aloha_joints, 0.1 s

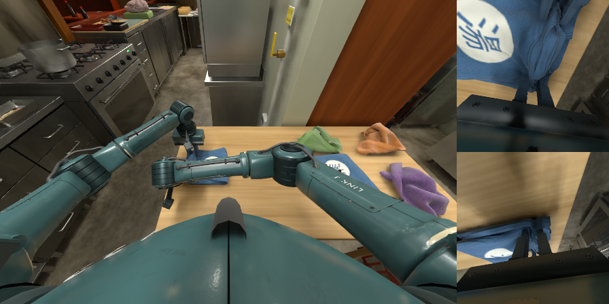R joints 64 -12 -97 79 34 -88 96, 422 154 822, 53 0 -85, 0 100 0, 17. L joints 56 24 -60 75 56 -94 41, 534 150 820, 1 0 -100, 0 100 0, 17. Torso joints 391. Base. Head 0 49. Camera 106 0 1316, 66 0 -75, 0 -100 0
[0.982, 0.412, -1.043, 1.307, 0.985, -1.648, 0.724, 0.16, 1.121, -0.215, -1.690, 1.385, 0.587, -1.533, 1.679, 0.15, 0.391, 0.000, 0.000, 0.000, 0.001, 0.851]

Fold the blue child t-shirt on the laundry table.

[0.979, 0.405, -1.047, 1.287, 0.985, -1.642, 0.715, 0.09, 1.117, -0.210, -1.690, 1.383, 0.591, -1.524, 1.676, 0.10, 0.390, 0.000, 0.000, 0.000, 0.002, 0.851]
